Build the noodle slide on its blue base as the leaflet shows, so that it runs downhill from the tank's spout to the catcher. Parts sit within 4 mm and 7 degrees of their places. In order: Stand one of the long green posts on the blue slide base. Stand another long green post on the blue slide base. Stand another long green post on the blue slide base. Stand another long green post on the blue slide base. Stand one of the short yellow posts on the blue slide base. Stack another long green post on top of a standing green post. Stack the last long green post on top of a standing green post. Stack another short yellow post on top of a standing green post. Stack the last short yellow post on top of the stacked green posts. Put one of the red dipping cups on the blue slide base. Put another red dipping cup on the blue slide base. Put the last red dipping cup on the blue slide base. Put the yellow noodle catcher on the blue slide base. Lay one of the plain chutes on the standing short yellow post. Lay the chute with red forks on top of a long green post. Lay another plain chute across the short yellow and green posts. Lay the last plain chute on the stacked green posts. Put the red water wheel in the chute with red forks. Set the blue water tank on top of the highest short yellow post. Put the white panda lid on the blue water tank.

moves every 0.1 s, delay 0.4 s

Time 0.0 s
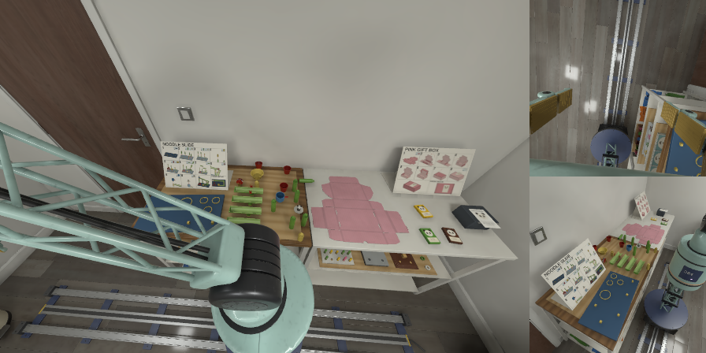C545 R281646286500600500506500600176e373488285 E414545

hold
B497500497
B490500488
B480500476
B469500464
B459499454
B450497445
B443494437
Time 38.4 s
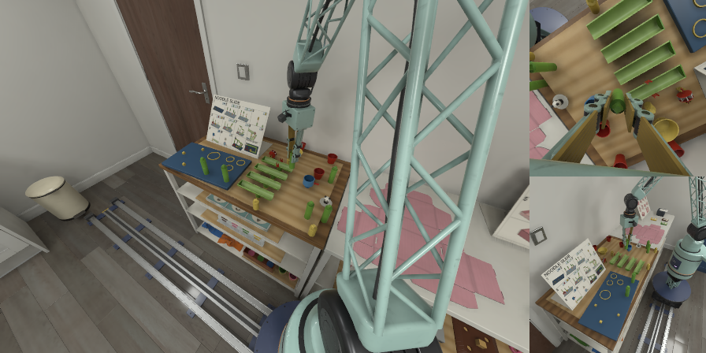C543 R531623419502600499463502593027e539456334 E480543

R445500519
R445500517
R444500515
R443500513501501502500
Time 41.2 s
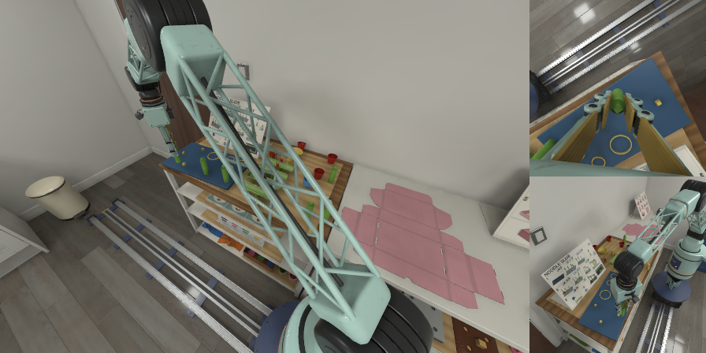C543 R383630439501600500464501593027e457506357 E480543

R500501501
R503501505
R506502510
R507505512
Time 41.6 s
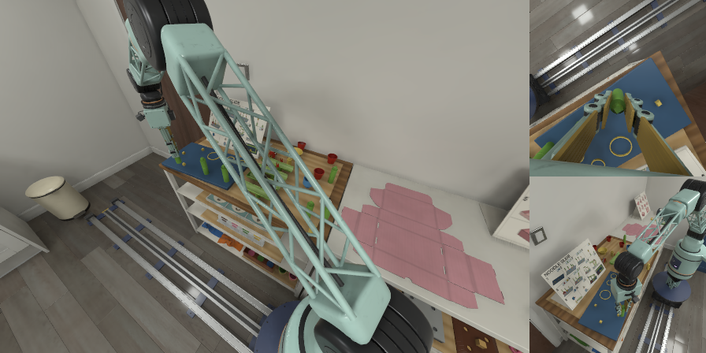C543 R383632439500600500465500594027e457505357 E480543

R506508509
R503509505500500499500
R501507501
R500506500
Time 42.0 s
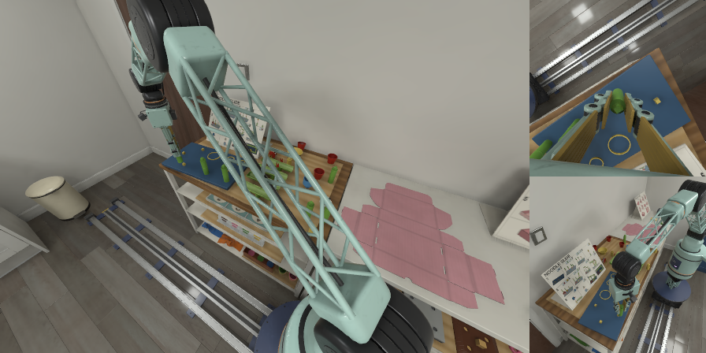C543 R385632442500600500465500594027e457506358 E480543

R500506500
R500507500
R500509500
R500508500
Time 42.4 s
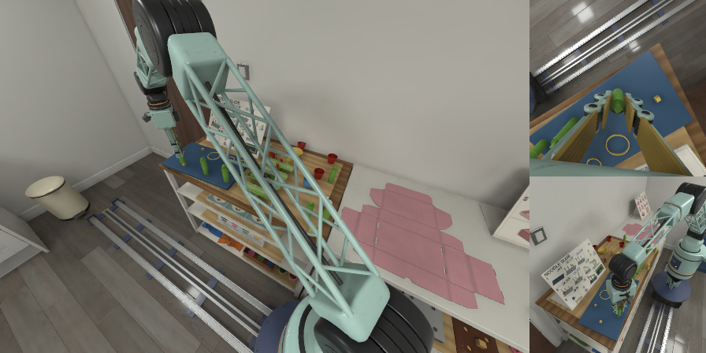C543 R386636444501600500465501594027e458509361 E480543

R500508500
hold
R500502500
R500501500
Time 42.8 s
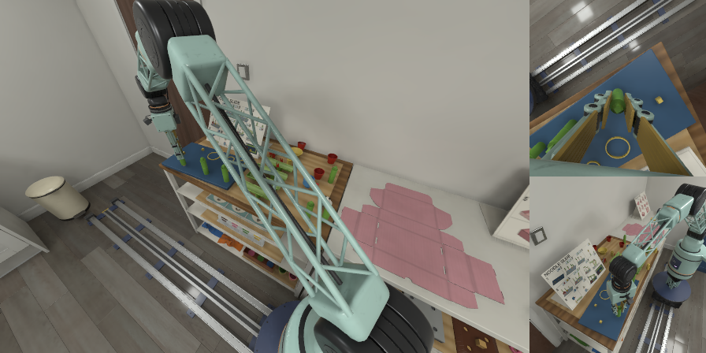C543 R386639444501600500465500594027e457510361 E480543

hold
R500501500500500500517
hold
hold
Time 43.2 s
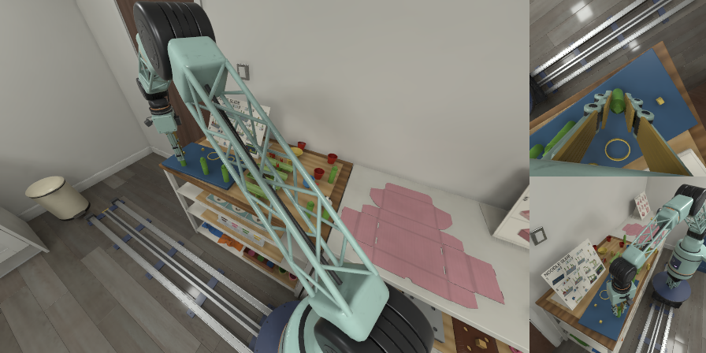C543 R386641444501600500465500594027e457511361 E480543

hold
R500499500
R500493500
R500485500
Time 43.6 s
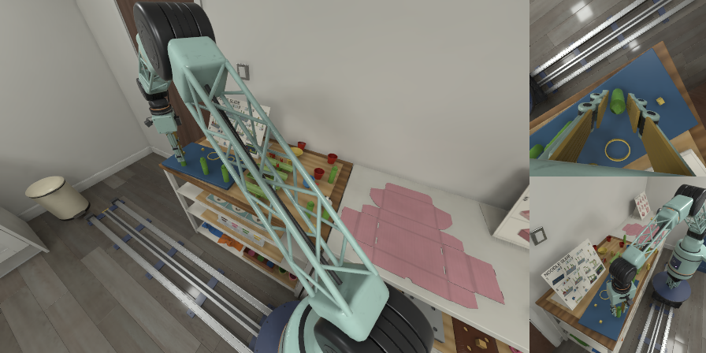C543 R386641444501600500465500594041e457511361 E480543

R500474500
R501466500
R509459499500502500500
R519458497500504501506
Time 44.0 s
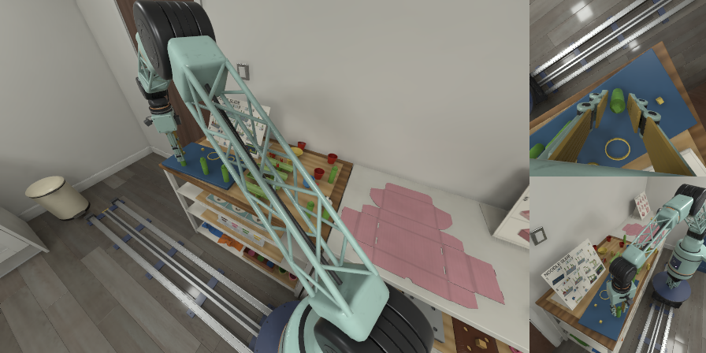C543 R386639444501600500465500594044e457511361 E480543

R535470495500505501500
R549486493500506501500
R555499492500507501500
R557500492500508501500
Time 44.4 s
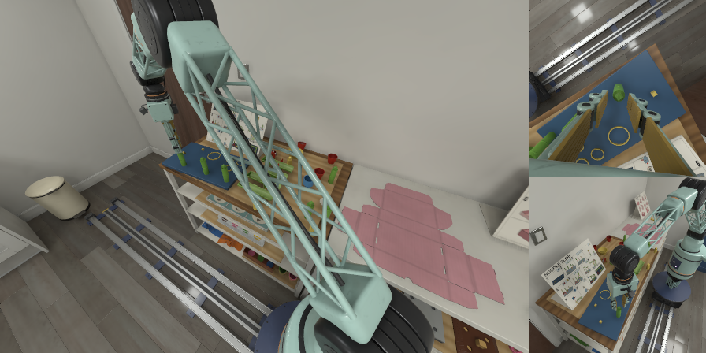C543 R387627444501600500466500594044e460505358 E480543

R556501492499508500500
R556502492499507500500
R556502492500507500500
R556502492500507500500
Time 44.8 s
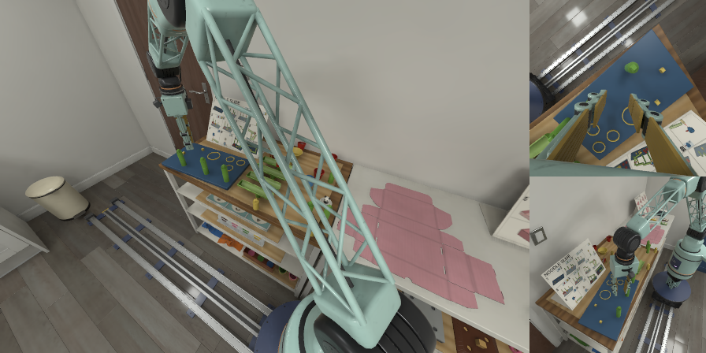C543 R408619441498600502475497597050e473489353 E480543

R556502492499507500500
R556502492499507499500
R556502492499507499500
R556502492500507500500
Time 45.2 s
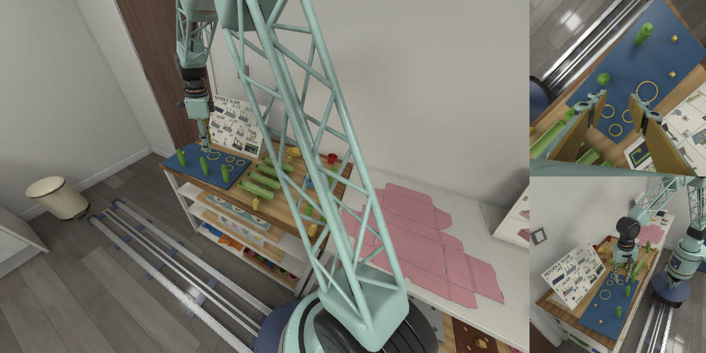C543 R429620438496600503485496599050e488477348 E480543

R556502493500507500500
R556502492499507500500
R556502493499508500500
R556502492499508499500
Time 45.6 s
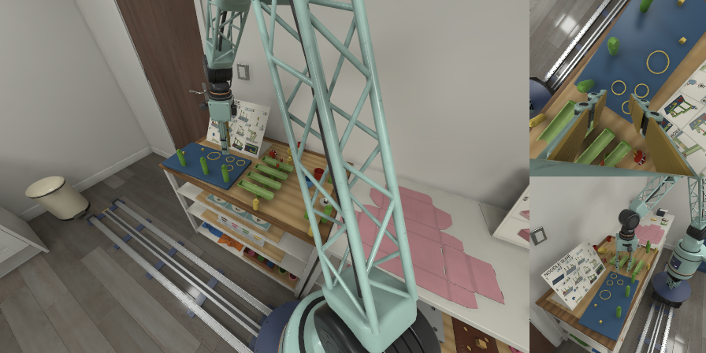C543 R456621434494600504497496600050e502469344 E480543

R555502492500507499500
R556503492500507500500
R557502492500507500500
R556502492499507500500
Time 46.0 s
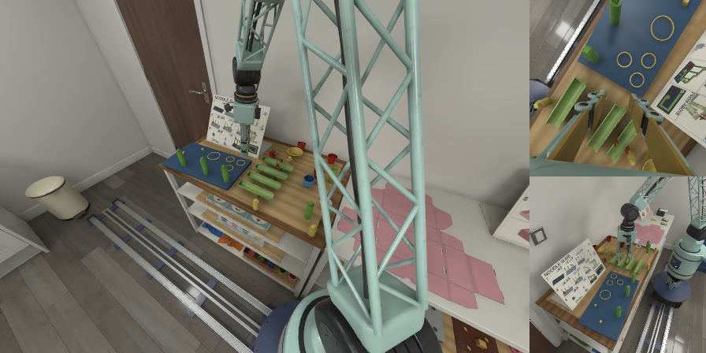C543 R480622430492600505508496600050e515463341 E480543

R555503492499507499500
R556502493499507500500
R556501492500507500500
R557503492499507500500
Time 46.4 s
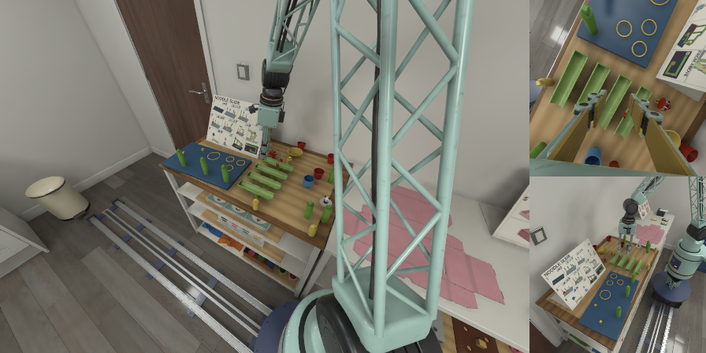C543 R503623427490599506518496598050e528459337 E480543

R555503492499507499500
R556502493499507499500
R555502492499508500500
R556502492500508500500
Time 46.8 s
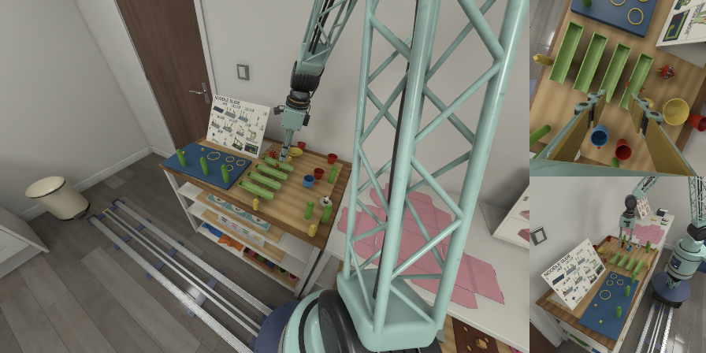C543 R527624424488599507528497596050e540457334 E480543

R556503492500507500500
R556502492499507499500
R553503493499507499500
R546502493499506499500
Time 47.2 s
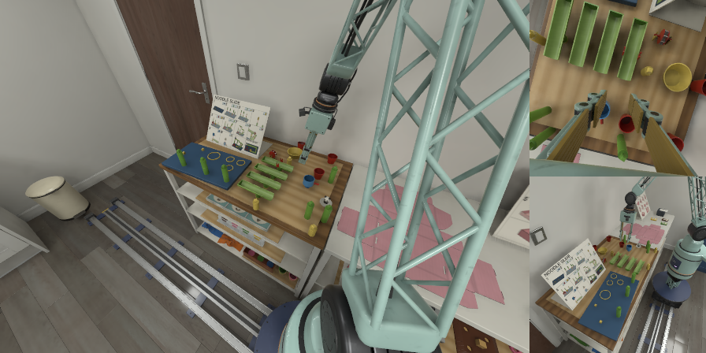C543 R551625420486599508539498592050e552456333 E480543

R539502495499505499500
R532502497499504499500
R523501498
R514501498500502499500
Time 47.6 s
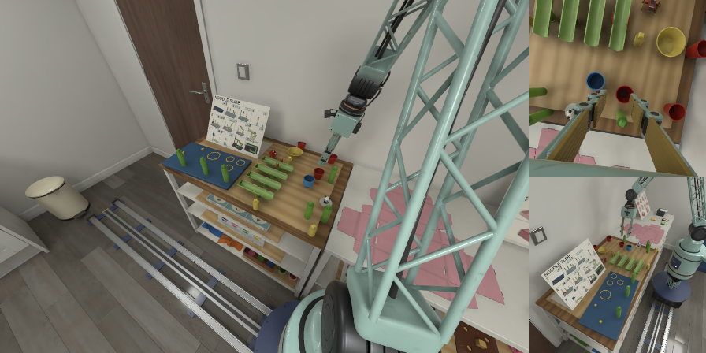C543 R573625417485598509548499588050e564456331 E480543

R506501499
R502500500
hold
hold
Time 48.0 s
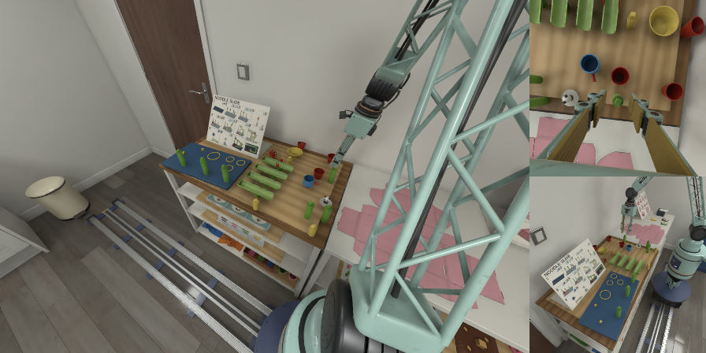C543 R586626415484598509552500585050e571457331 E480543

R500508501
R500517501499500499500
R500528501
R500532500
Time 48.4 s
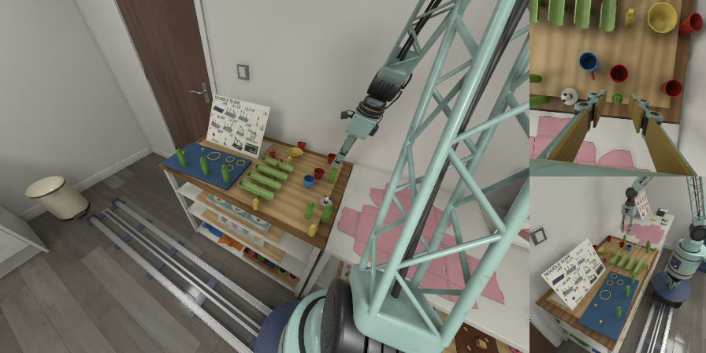C543 R587626415485598510553500585050e572457331 E480543

R500531499
R500526499
R500518499
R500513501
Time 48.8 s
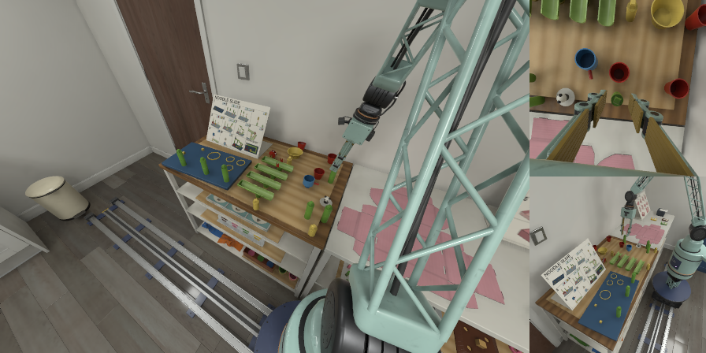C543 R587634416486599508553501585050e573460336 E480543

R500506500
R500502500
hold
R500500500500500500471
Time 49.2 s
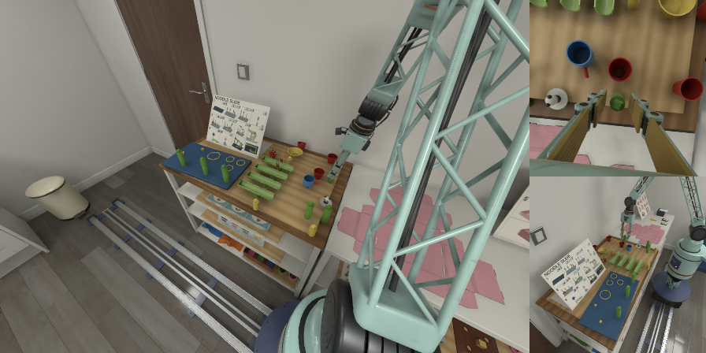C543 R587644415485599508553501585050e576465343 E480543

hold
hold
hold
hold
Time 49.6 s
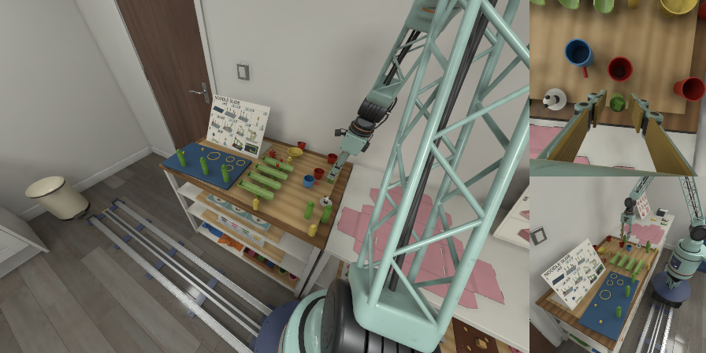C543 R587645415486599509553500585050e576465344 E480543

hold
R500499500500500500493
R499494500500500500504
R499487500501499500500
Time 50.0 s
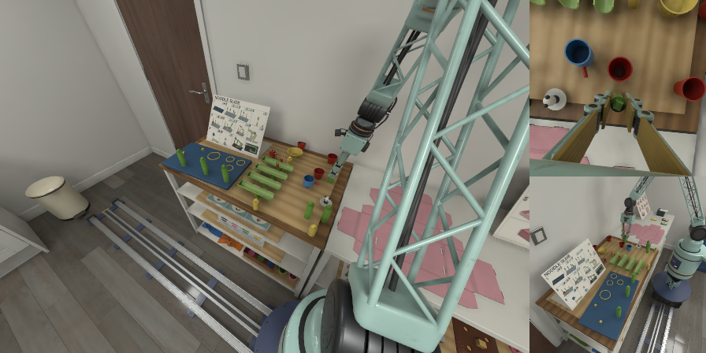C543 R587645415486599509553500585027e576465344 E480543

R496478500
R492471500500499500500
R480466502499498500500
R467467504499497501500
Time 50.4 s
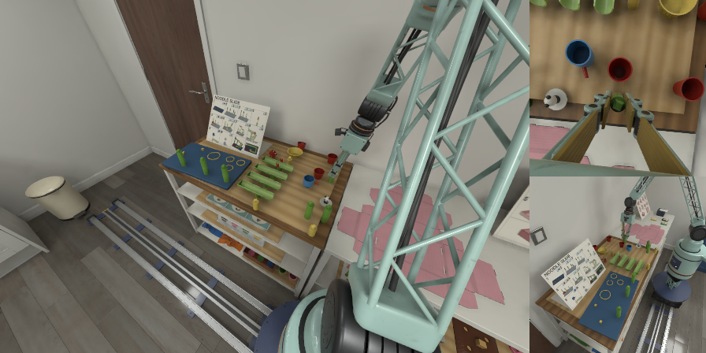C543 R587644415486599509553500585027e576465344 E480543

R455475506499497501500
R449484507500497501500
R445492507500497501500
R444496506500497502500
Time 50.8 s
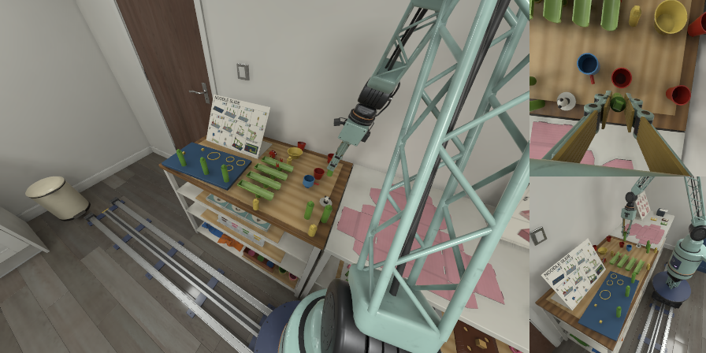C543 R581631416486599509551499586027e571459336 E480543

R444500507500497502500
R444502507500497503500
R443503507501497503500
R444503507501497502500
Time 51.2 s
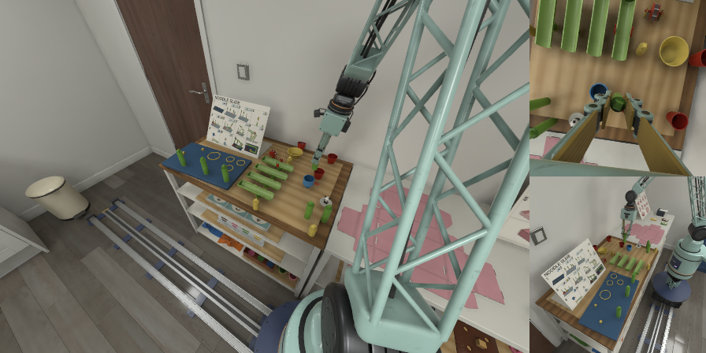C543 R559625419487599508547499588027e559456332 E480543

R444502508501497502500
R444502509500497502500
R444503509500497503500
R444504509500497502500
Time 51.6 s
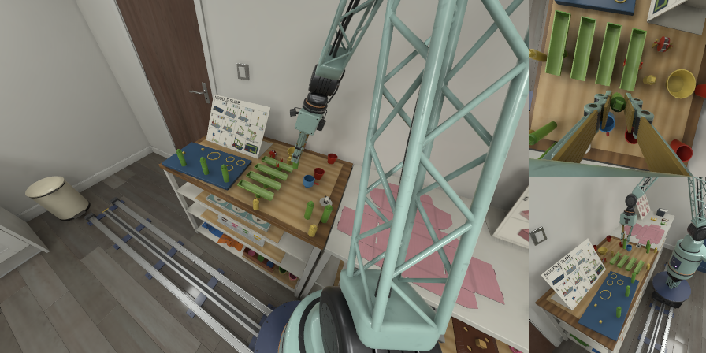C543 R536626421486599507544500590027e548456334 E480543

R444503511501497502500
R444502511501497502500
R445503512500497502500
R445503512500497503500
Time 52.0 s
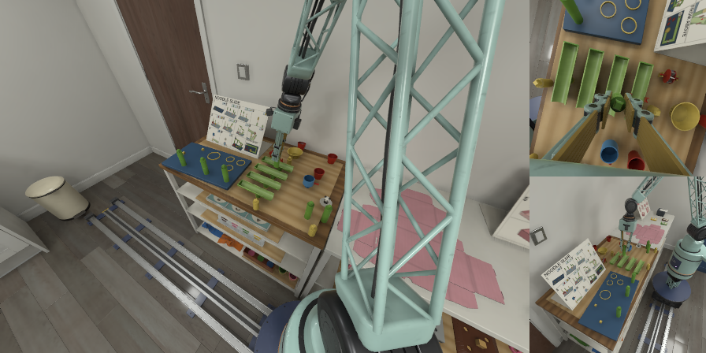C543 R512627425486599506540500592027e537458337 E480543

R444503513500497503500
R445503514501497502500
R445503515501497502500
R445503516501497502500
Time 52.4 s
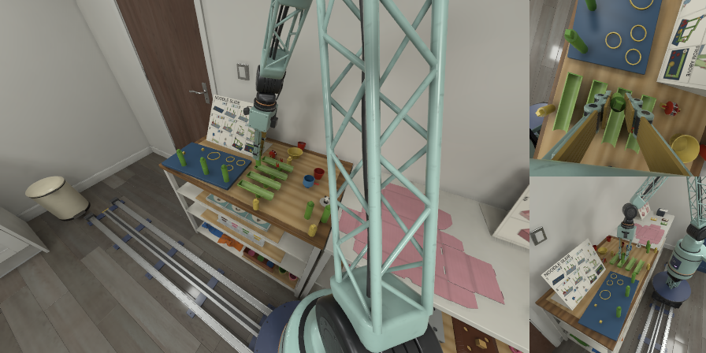C543 R489627429486599506536500593027e525462341 E480543

R445503517
R446504517501498502500
R446503518501497502500
R446503519501497502500
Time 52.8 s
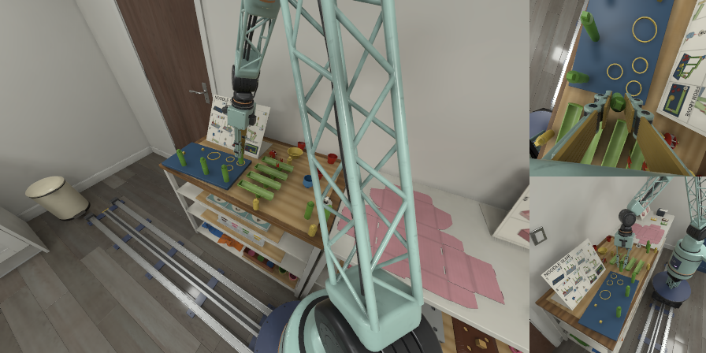C543 R466628435485599505532500595027e513467346 E480543

R446504519501497502500
R446504519501497502500
R446504519501497502500
R447503519501497502500
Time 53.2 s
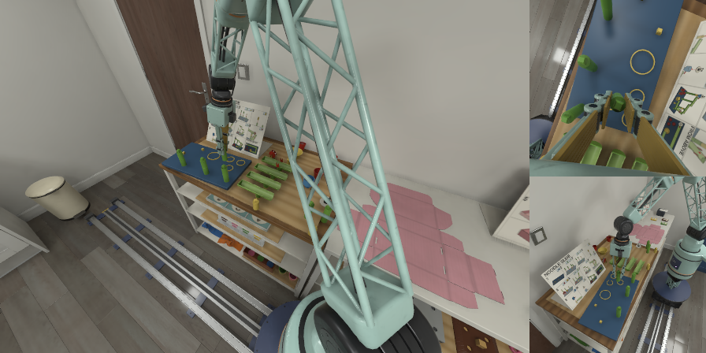C543 R446629441485599504529500596027e500475352 E480543

R447503520502497502500
R446503520
R446504519501498502500
R447504519501497502500
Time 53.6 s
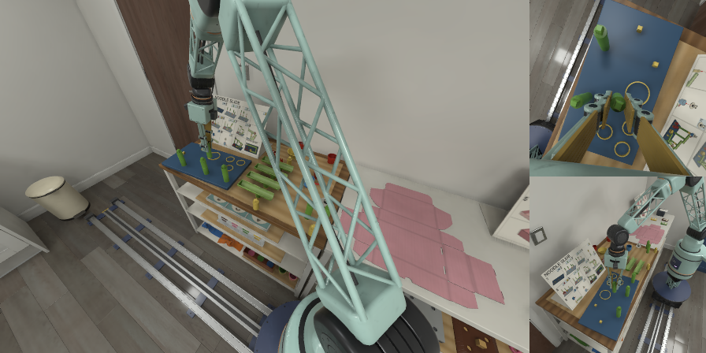C543 R421630450485599503524501597027e487486359 E480543

R451504518501497503500
R456503515502498503500
R464503512502498502500
R470502509
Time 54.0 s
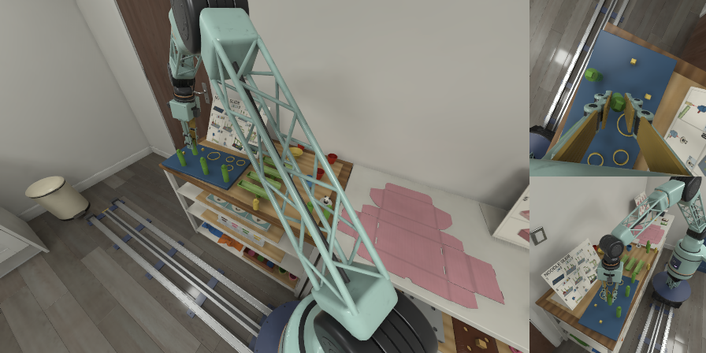C543 R398631458485599502520501598027e474500365 E480543

R479502507501499502500
R487502505
R494501503
hold
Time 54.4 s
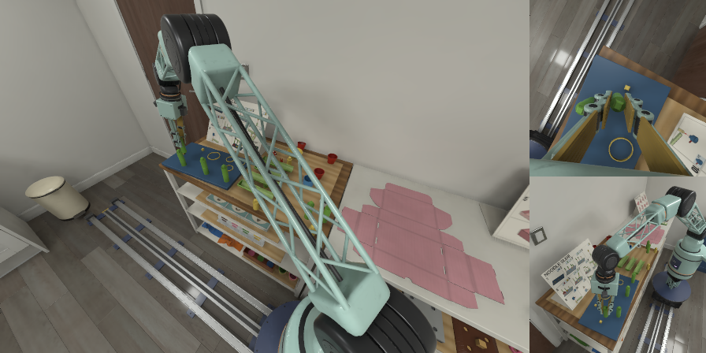C543 R381631463485599502517500599027e463515370 E480543

hold
hold
R501500507
R502501513
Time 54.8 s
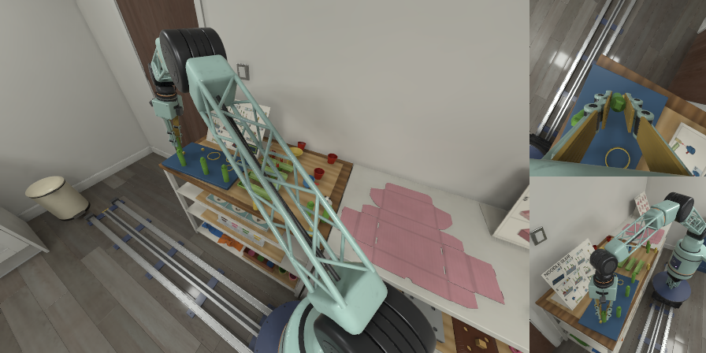C543 R376632465483599503516500599027e460520372 E480543

R502506514499501499500
R502509511
R501508506
R500507502
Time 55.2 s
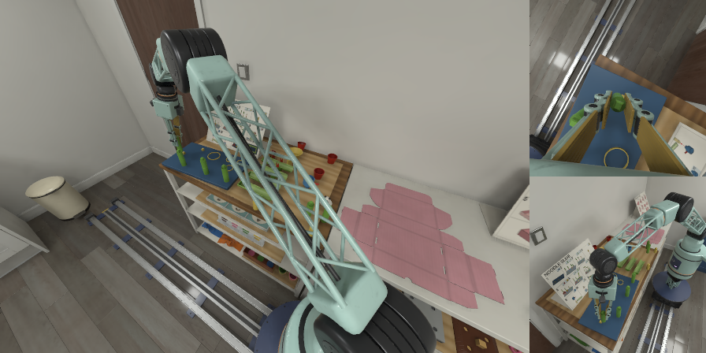C543 R376632466483598503516500599027e460521372 E480543

R499506500
R500507500
R500507500
R500507500
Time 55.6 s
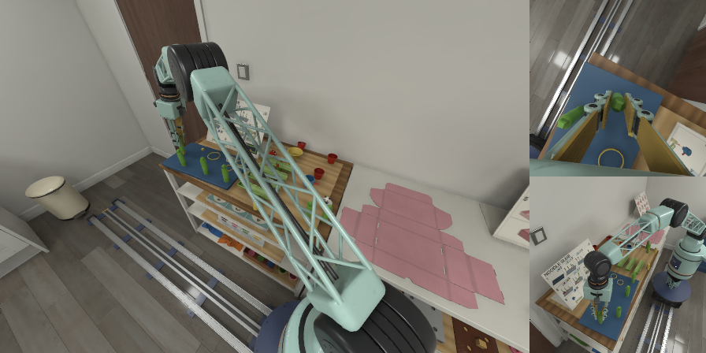C543 R377635471484599502517501599027e459527376 E480543

R500509500
R500509500
hold
hold
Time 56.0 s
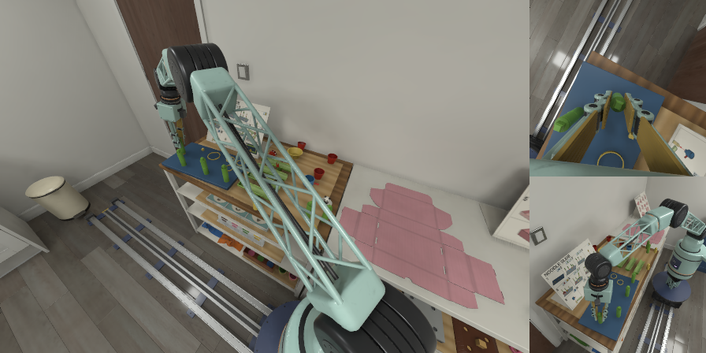C543 R377638471484599502517500599027e459528376 E480543

R500501500500500500517
hold
hold
hold
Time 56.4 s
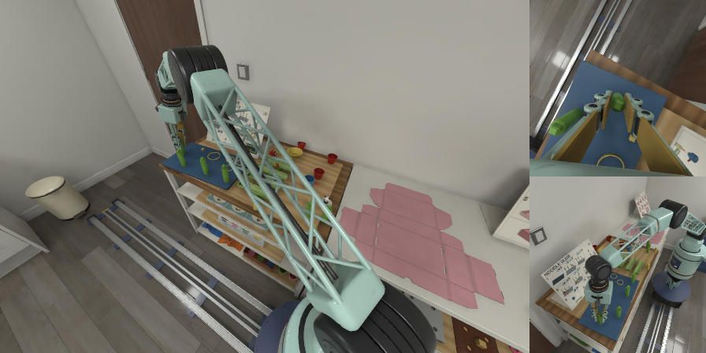C543 R377641471484599503517500599027e459529376 E480543

R500498500
R500493500
R500486500
R500476500
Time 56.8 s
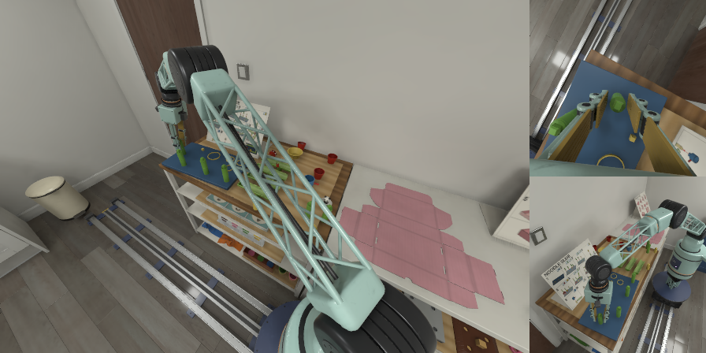C543 R377641471484599502517500599044e459529376 E480543

R502468499
R509462498500498499500
R520464497501495499500
R535479496501492499500
